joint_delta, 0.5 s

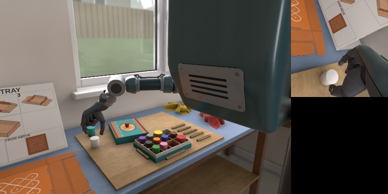R joints 56 19 -73 82 49 -54 16, 584 90 82, -1 1 -100, 71 71 0, 32, tips 15 14 124, 15 79 126, 6 43 74, -10 40 66, -21 39 60. Torso joints 704. Base. Camera -124 330 422, 78 -56 -26, -58 -81 -1

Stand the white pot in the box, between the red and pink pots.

R493497500489493510500499t500500500i500499500m500500500r500500499l499500500 B500500500
